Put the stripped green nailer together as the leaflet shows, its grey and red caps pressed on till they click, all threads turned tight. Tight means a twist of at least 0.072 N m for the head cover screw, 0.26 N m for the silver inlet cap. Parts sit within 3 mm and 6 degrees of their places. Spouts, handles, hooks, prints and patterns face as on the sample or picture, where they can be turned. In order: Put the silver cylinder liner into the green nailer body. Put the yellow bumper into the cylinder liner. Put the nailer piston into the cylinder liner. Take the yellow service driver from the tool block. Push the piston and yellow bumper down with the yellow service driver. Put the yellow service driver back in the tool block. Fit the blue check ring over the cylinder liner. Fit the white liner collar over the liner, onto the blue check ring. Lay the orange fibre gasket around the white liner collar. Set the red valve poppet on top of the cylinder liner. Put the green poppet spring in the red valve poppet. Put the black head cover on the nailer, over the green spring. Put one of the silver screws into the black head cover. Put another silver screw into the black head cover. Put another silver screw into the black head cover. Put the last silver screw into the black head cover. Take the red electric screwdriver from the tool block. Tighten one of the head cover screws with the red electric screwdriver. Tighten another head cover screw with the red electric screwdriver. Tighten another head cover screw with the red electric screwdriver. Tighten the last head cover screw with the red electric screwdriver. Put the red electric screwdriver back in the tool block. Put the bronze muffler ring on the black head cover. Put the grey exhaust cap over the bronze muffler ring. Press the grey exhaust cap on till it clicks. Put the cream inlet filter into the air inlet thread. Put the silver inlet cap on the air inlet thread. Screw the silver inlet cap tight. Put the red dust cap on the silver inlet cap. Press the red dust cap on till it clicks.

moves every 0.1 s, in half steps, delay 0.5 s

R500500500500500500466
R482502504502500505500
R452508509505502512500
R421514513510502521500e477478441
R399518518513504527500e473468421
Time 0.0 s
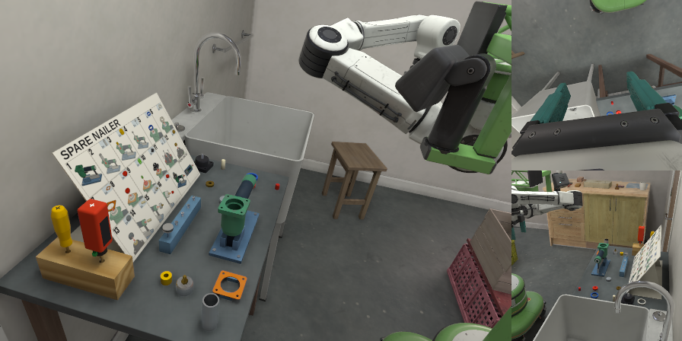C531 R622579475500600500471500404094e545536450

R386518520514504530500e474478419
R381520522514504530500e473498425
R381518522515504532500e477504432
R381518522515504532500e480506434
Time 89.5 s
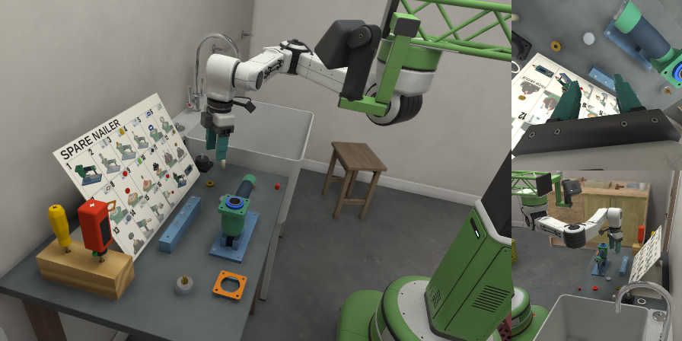C531 R485614455497600498552500414055e539558527

R457508601499500506500e518508514
R457508601499500506500e516512508
R458514600497500505500e507514504
R455524596496500507500e498516499
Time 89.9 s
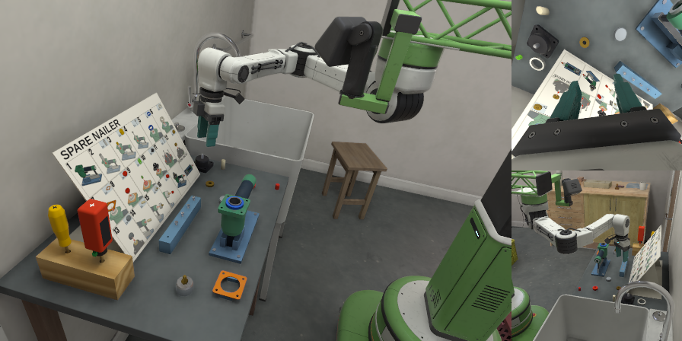C531 R474616479493600495552499415055e548560533

R455546583496500507500
R455566565496502507500
R463588537497502505500
R468600515499500506500
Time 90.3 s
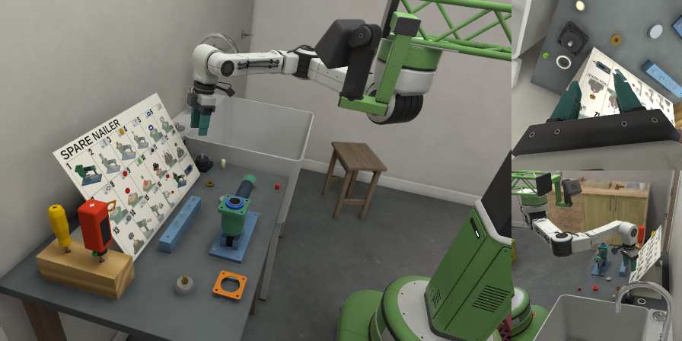C531 R466619501490599493552499415055e552563535

R473602495499500506500e486556479
R479594489497500505500e486548479
R484572487
R489550490
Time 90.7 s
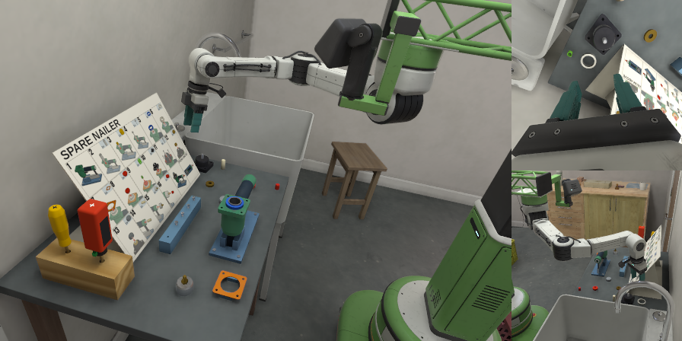C531 R457625517486599490552499415055e550569534

R494522495
R499508497
hold
hold
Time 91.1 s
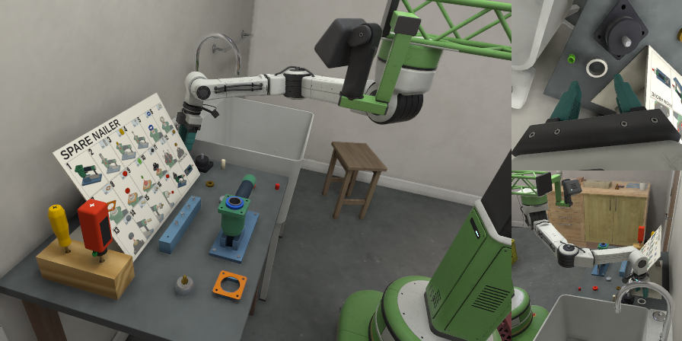C531 R451648520482598488552499415055e546580530

hold
hold
hold
R502498501
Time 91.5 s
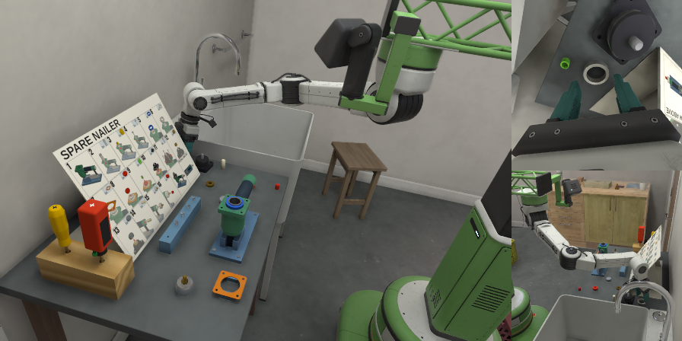C531 R449655519482598488552499415055e545584528

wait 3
R497514496501500503500
R494528495
R494534495501500503500
R495528497
R496516498
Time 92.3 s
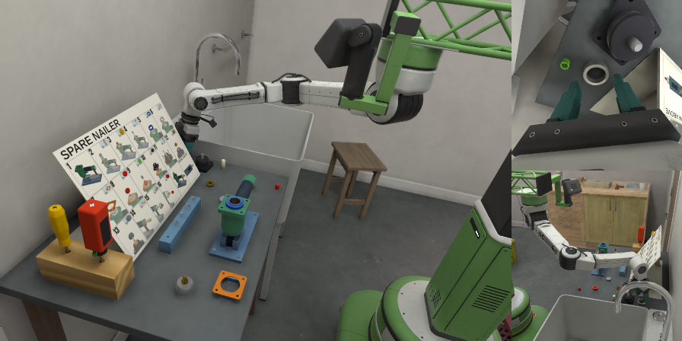C531 R449655519482598488552499415055e545584528

hold
hold
R500500500500500500479
hold
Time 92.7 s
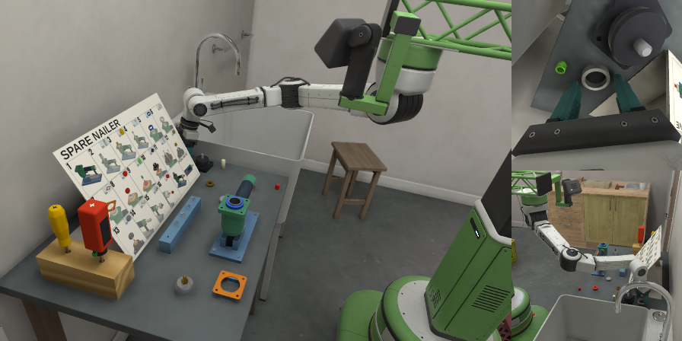C531 R448660518480597488552500414055e545587526

hold
hold
hold
hold
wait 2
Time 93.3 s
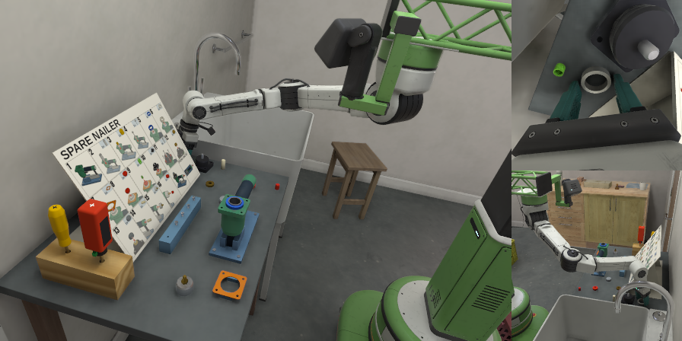C531 R448662518480597489552500415054e544589526

R502492501
R504486502500498500500
R505474503503490499500e504478509
R507464504504478500500
R511450506507470499500
R514444507509464500500
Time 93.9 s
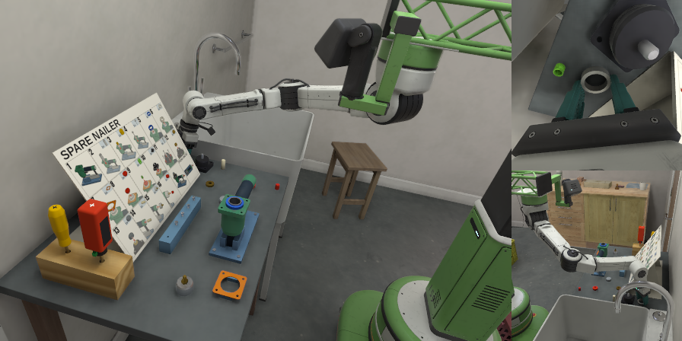C531 R448662518480597488552500415044e544589526

R514440507509462500500
R514442507510462498500
R512442508510462498500e503456511
R512442506509462500500e505458512
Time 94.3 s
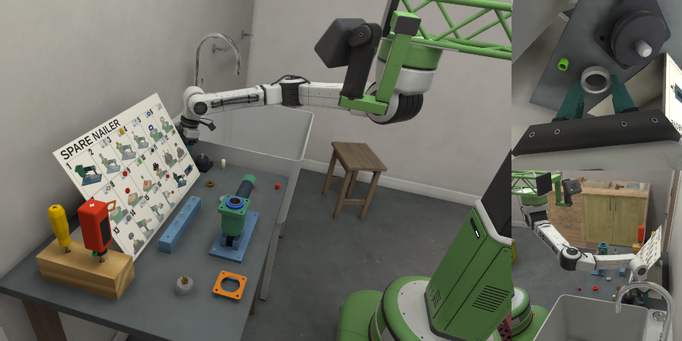C531 R449657518481598489558502419044e545585527

R513446505509462500500e508460511
R514450498509462500500
R514454494510462498500
R514458489510462498500
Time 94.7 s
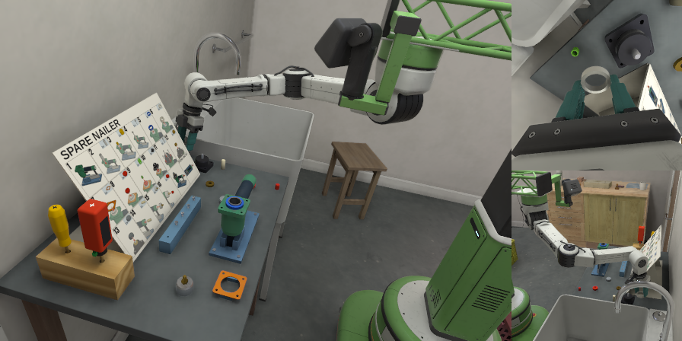C531 R452645520484598491578507437044e546578530

R517462484510462498500
R517466480509462500500
R519470476507462499500
R520474470506462497500e503476504
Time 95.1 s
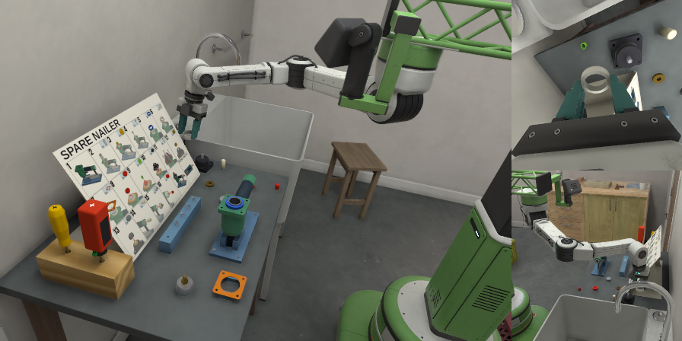C531 R454634521486599493592510462044e548570533

R521480464506462497500e498478499
R521482459506462497500
R521488455506460497500
R521492450506460497500
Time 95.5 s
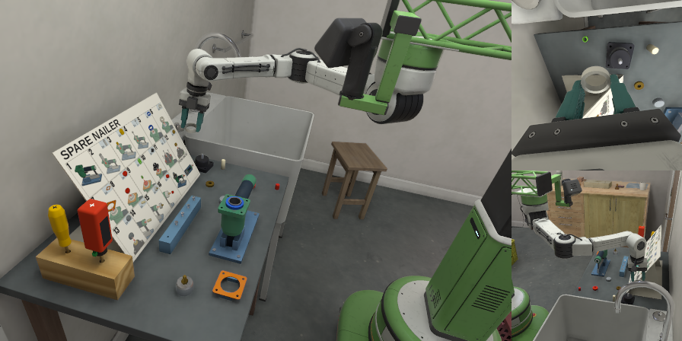C531 R457626518488599497598511486044e549565534

R523494447506462497500
R524496445506462497500e494482495
R524496445506462497500
R524496445507462495500
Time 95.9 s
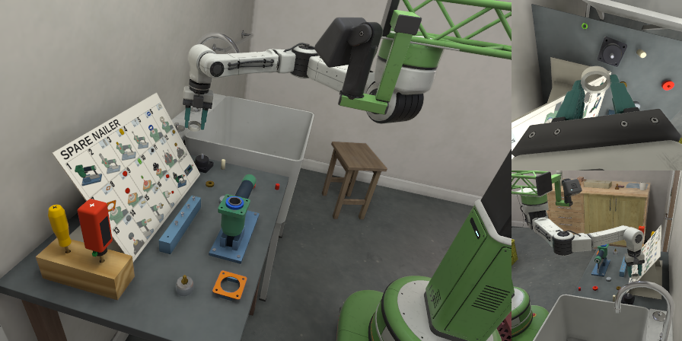C531 R462621511491600499598509518044e550561535

R523494447506462497500
R524498445505462496500
R524496445505462496500
R524494445505460494500
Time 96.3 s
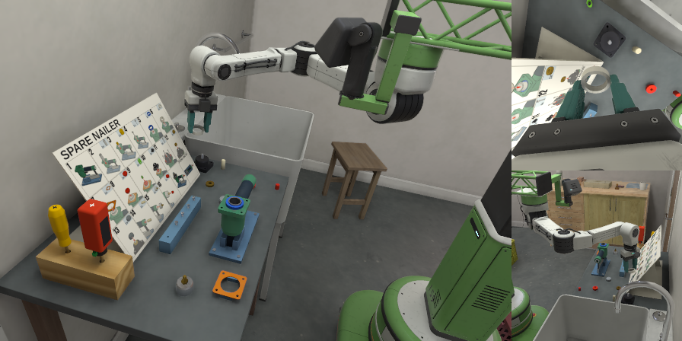C531 R466620500493600502589506545044e549558534

R523496447504460493500e479486485
R524496445504462493500
R524496445503462495500
R524498445504462493500
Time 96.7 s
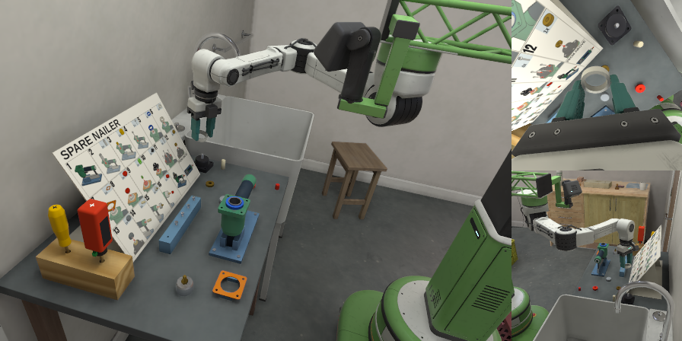C531 R471619488495600505573501568044e547556532

R523496447502462492500
R524496445504462493500
R524496445503462495500
R524496445503462495500e474488476
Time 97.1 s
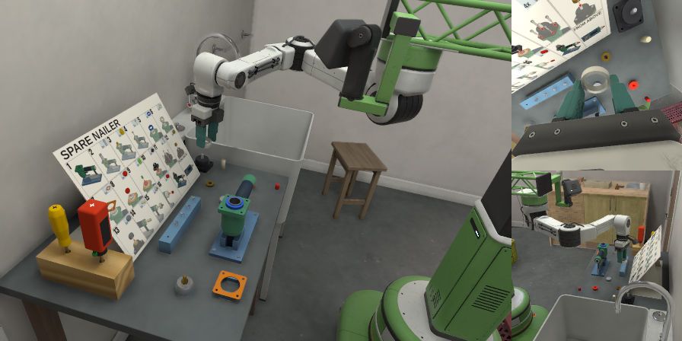C531 R476618477498600507551495586044e543554529

R523496447504462493500
R524496445504462493500
R524496445502462492500
R523494447500462491500
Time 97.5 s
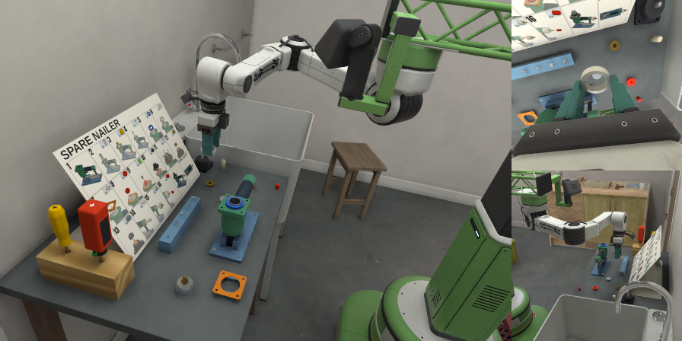C531 R481618465500600509525491596044e537553525

R524496445500462491500
R524496445500462491500
R524496445500462491500e472494463
R524496445500462491500
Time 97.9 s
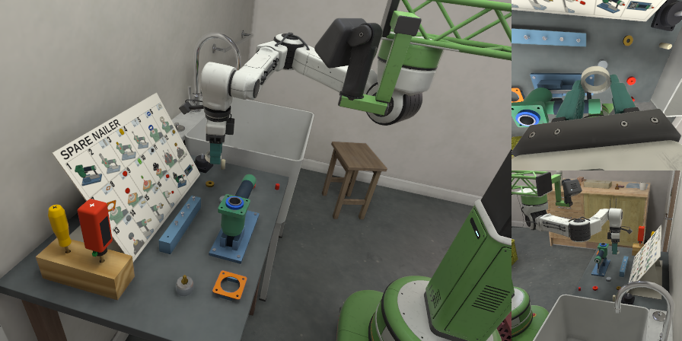C531 R486617454502599512496488599044e531552519

R523496447500462491500
R523496447500462491500
R521496450500462491500
R520498456501462489500
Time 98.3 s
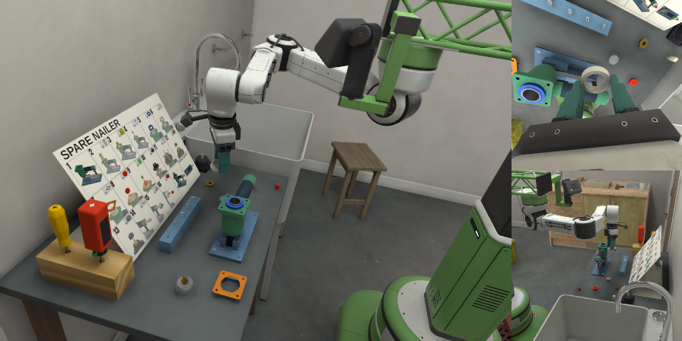C531 R491616442505599513468489594044e525552512

R518500460501462489500e478502459
R517500462500462491500e481502463
R519506458500464491500e481502459
R518514456499468493500e480510456
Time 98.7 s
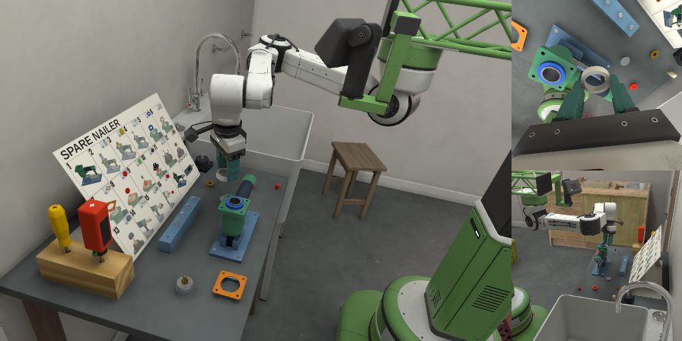C531 R495616432507599515446491584044e519552503

R514522469500478496500
R506524488499490497500
R502518496
R500506500500498500500
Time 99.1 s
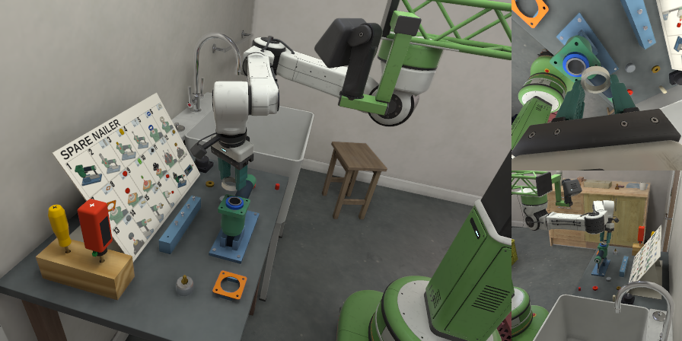C531 R500615422509598518422496562044e515552495

hold
hold
hold
R500500500501500498500
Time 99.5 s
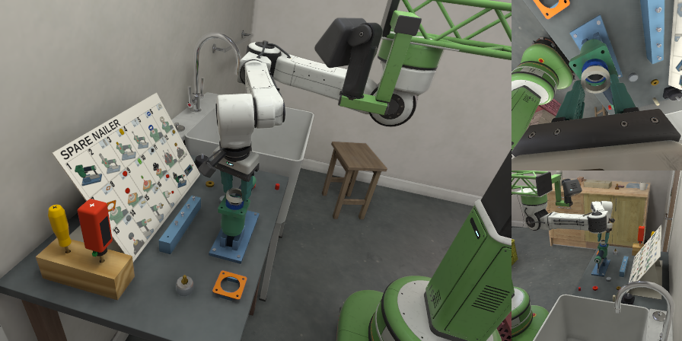C531 R503619416510597520413499549044e512555489

R502502501
R502508501501500498500
R500512500
R500508500
hold
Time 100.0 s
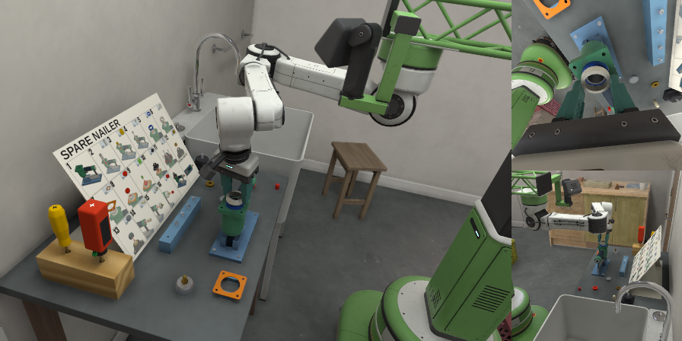C531 R503620416510597520412499548044e512556488

hold
hold
R500504500
hold
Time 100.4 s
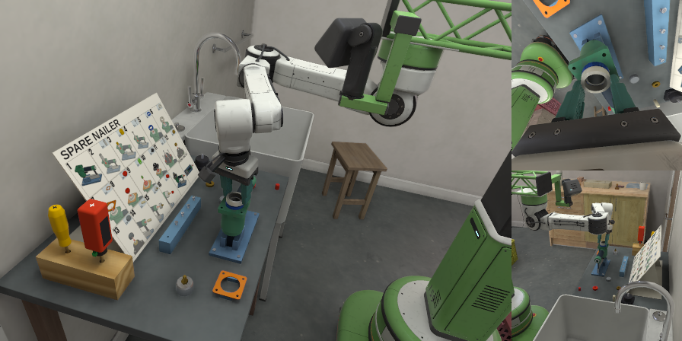C531 R503622416511597521412500548044e511557488

R498502499
R498504499
R500504500
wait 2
R502506501502502496500
R502512501505502496500
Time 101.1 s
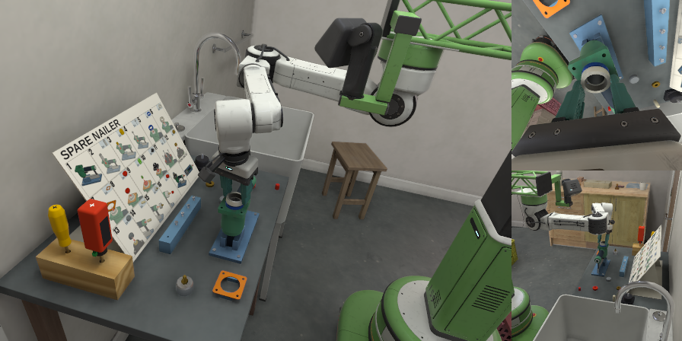C531 R503622416511597520412500548044e511557488

R502518501
R502526501
hold
R504516502
hold
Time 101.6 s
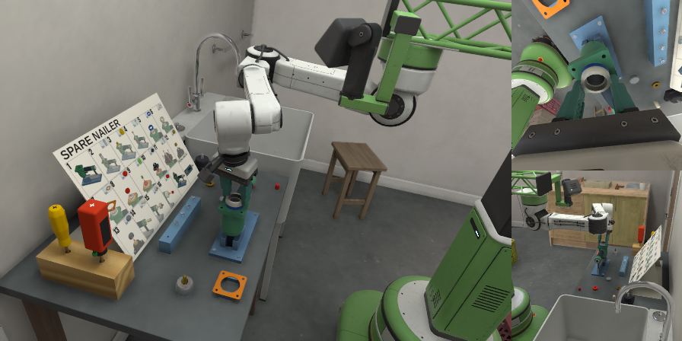C531 R502622416512597521412500548044e511557488

hold
hold
R502514501
R502516501
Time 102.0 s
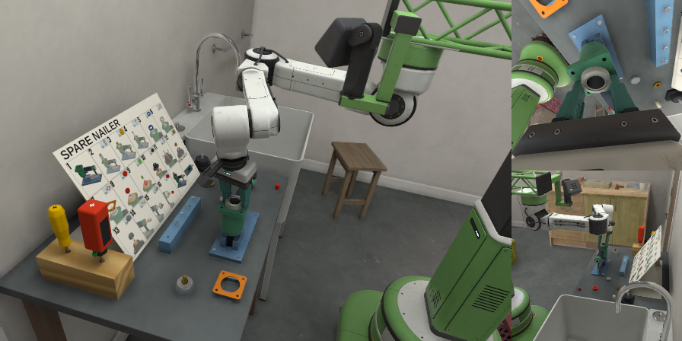C531 R502624416513597522413500549044e511558487

hold
hold
R504508502
R504502502501498498511
R504500502
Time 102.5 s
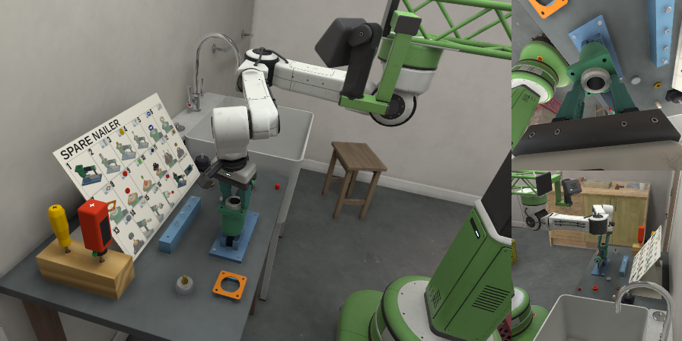C531 R502625416513597522413500549044e511559487

hold
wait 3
R500488500
R501474494498500499527
R500466469495496502500e495480484
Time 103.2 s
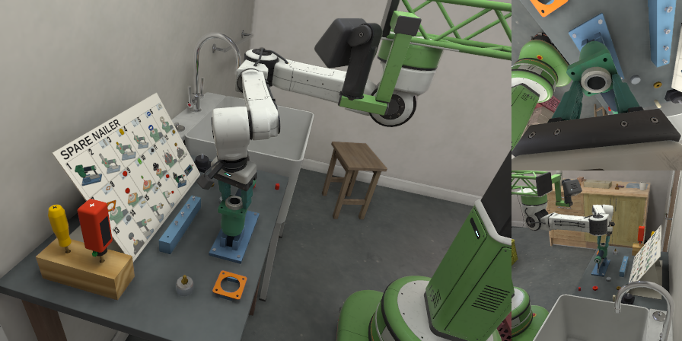C531 R503625416513597523412501548054e511559487

R501470437490490506500e489482465
R501494411487486507500e482500439
R502522395486486506500e480524429
R502546395486486506500e481542427
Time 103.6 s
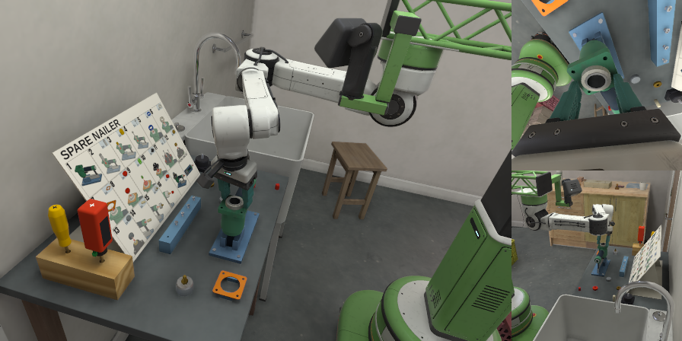C531 R503623416513597523412501548055e511558487

R504564405486486506500
R504584423486486506500
R503598443485486508500e499562470
R500604466486486509500
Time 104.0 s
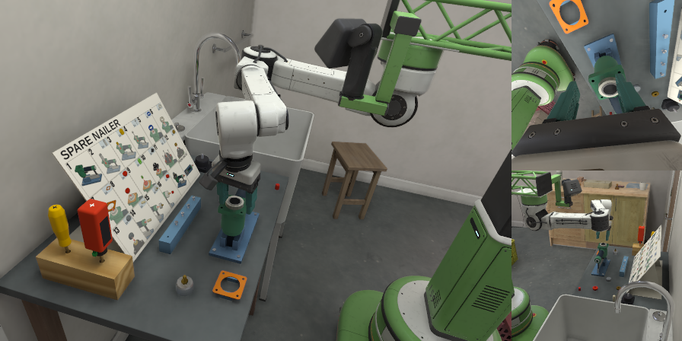C531 R503620402508598516409501541065e509556480

R499600484488488505500
R500578496492492503500
R500552500495496502500
R500526500
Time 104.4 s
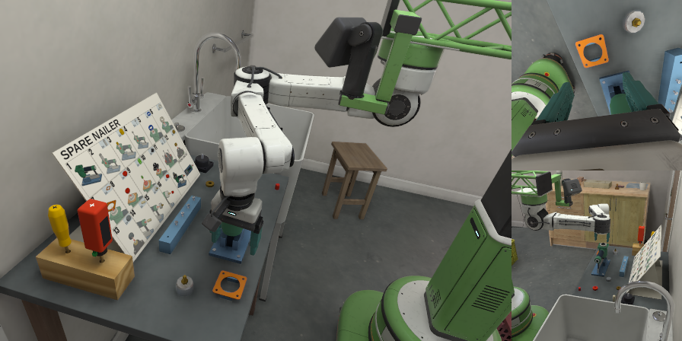C531 R504635383503600507405501532082e506566466

hold
hold
hold
R499514502500500500497
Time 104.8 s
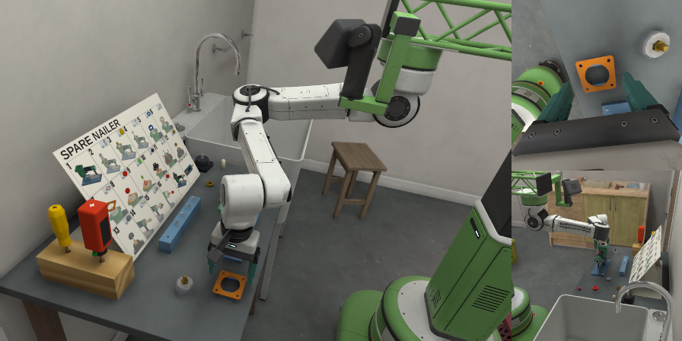C531 R503653380500600500403500525082e507579464

R499528502
R501532503
R500526500
R500516500500500500497
hold
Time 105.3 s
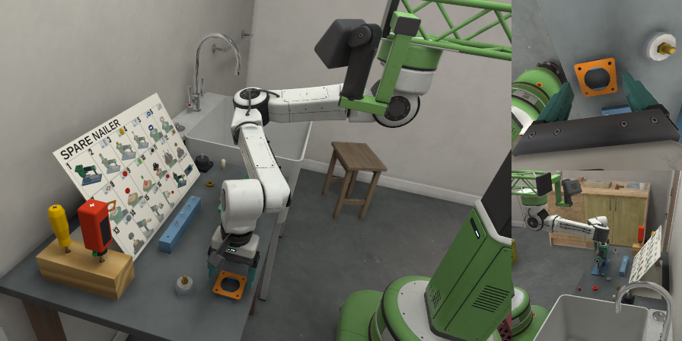C531 R503655380500600500403500524082e508581465

R500500500500500500497
hold
R500500500500500500497
hold
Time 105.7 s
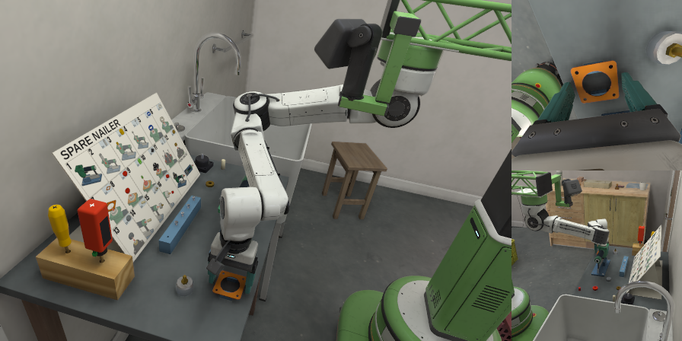C531 R503661380500600500403500524079e508584464

R502498501500500500497
hold
R500498500500500500497
hold
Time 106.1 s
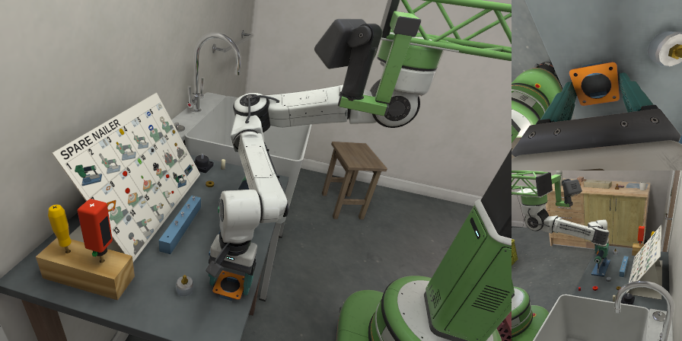C531 R503662380500600500403500524072e508585464

hold
hold
hold
R500494500
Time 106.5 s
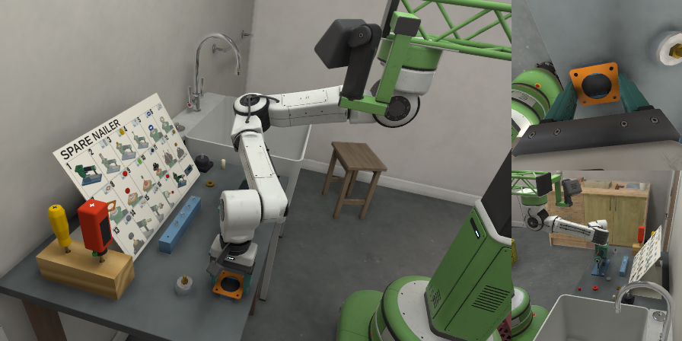C531 R503662380500600500403500524067e508585464

R500484500
R500460500
R500434500e491456504
R499410502
R501396507
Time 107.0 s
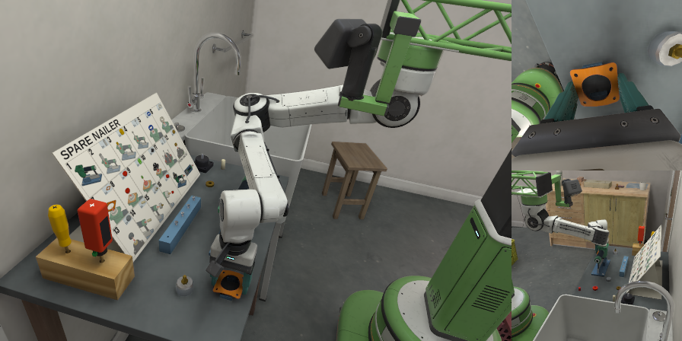C531 R503661380500600500403500524065e508585464

R501392521
R499398538
R497410557e507440560
R497422575
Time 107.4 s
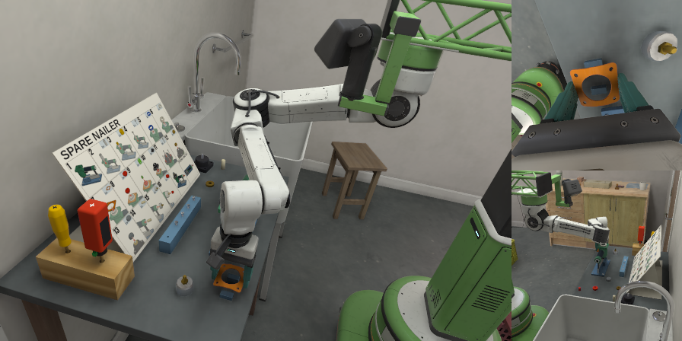C531 R503654380500600500403500524065e507580465

R496438590
R496456599
R495482597500500500500
R496504586e537500582
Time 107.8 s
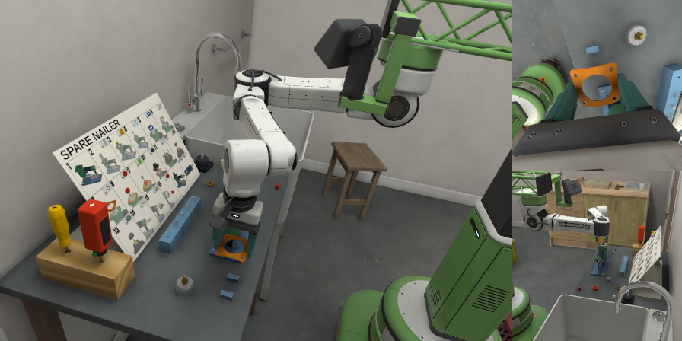C531 R503632384500600500403500524065e507568471

R499524554
R500530522
R501524503
hold
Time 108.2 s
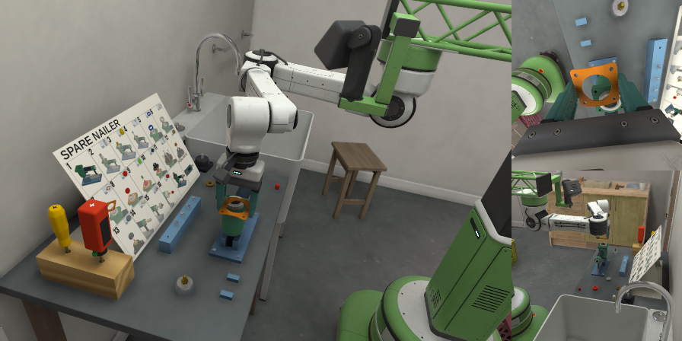C531 R502619400499600499403500524065e511559488

hold
hold
R498504499500502500500
R498508499500504500500
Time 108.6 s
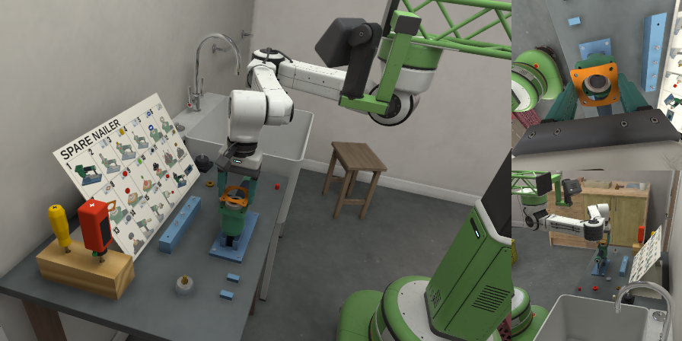C531 R502622414500600499403500524065e517561500

R498512499
R500512500
R500508500
hold
hold
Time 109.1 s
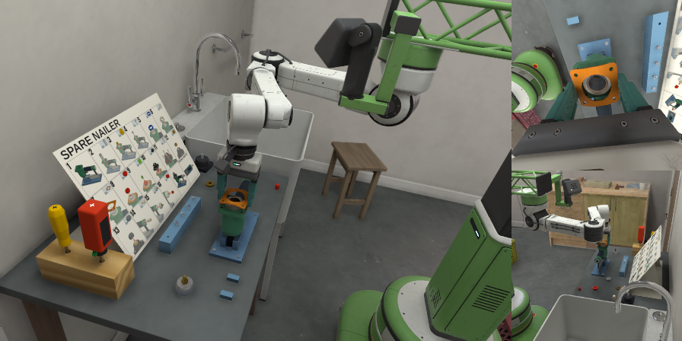C531 R502623414499600499403500525065e517562499

R500500500500500500510
hold
hold
hold
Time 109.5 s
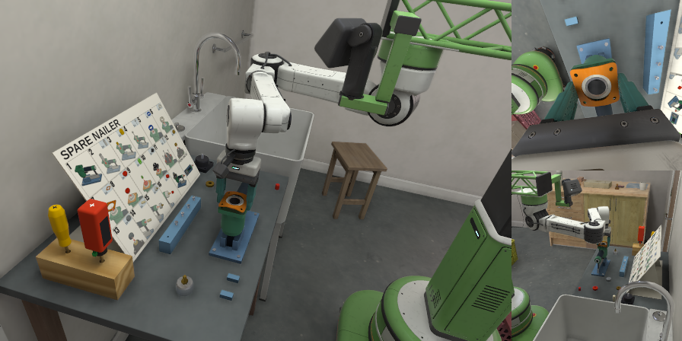C531 R502626414500600499403500526065e516564499

hold
hold
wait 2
R502488501
R502476505500500500497
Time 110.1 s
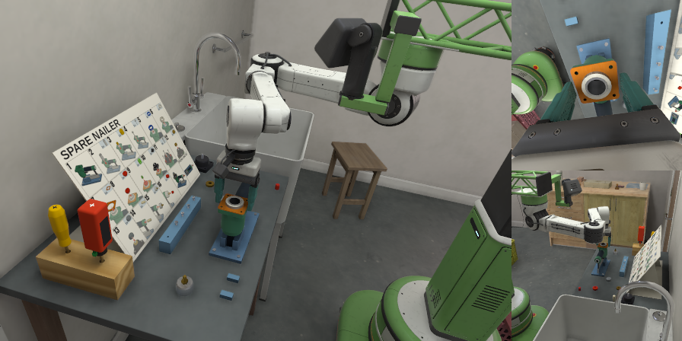C531 R501626414500600499403500526075e516564499

R504472527500508500500
R508476554500518500500e531482550
R514486577500526500497e546484569
R518496588500532500500
R519504598501534498497
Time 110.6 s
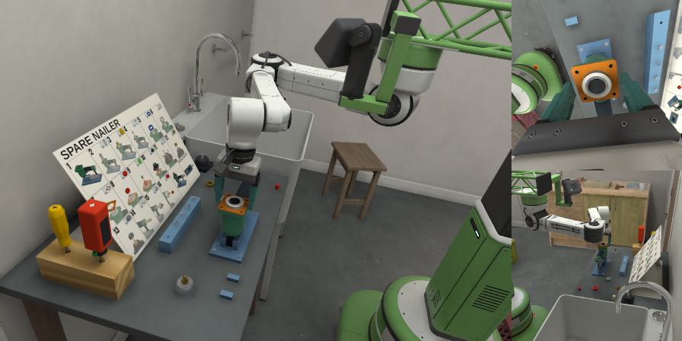C531 R502624414500600499403500526075e516563499

R519506602501532498500
R518506604500530500497
R520506605500530500500e590498574
R519508607500532500497e596494567
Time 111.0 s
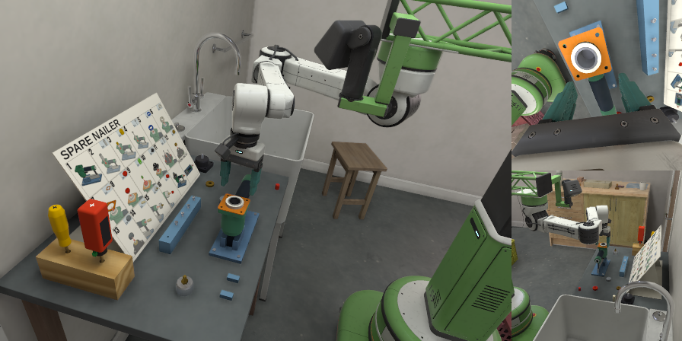C531 R504621427499600500408499539069e522560509

R517508606502532501500e598502564
R518510604502532501497e599506553
R519514602501532498500e597506543
R518526595501534498497
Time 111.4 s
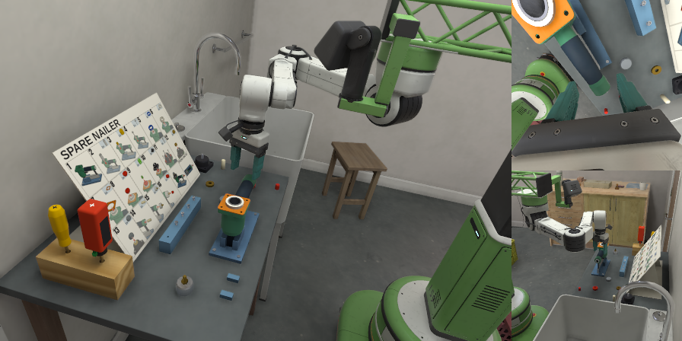C531 R508622448499600499420500559063e538561526

R517542585500536500500
R512564565502536501497
R507580547502536501500
R504588527500532500497
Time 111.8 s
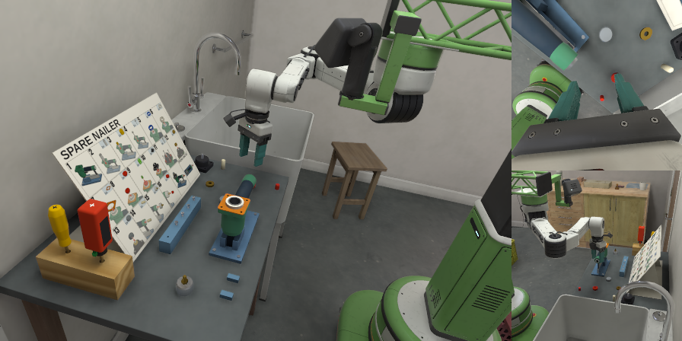C531 R512624470499600500436499577057e559562539

R503586513500528500500
R501568503502518501500
R501544498502508501500
R500520500
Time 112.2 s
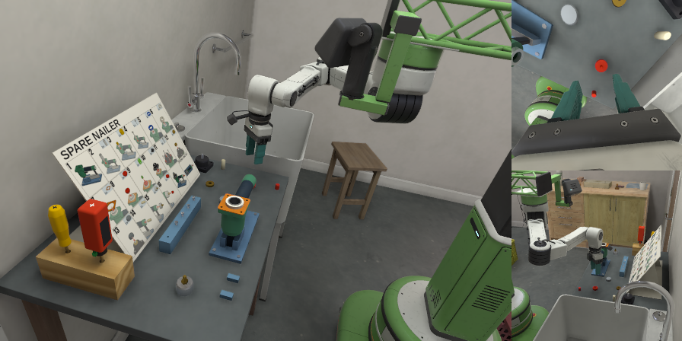C531 R515634486499600500457500590051e576567545

R500506500
hold
hold
R500510500498500499500
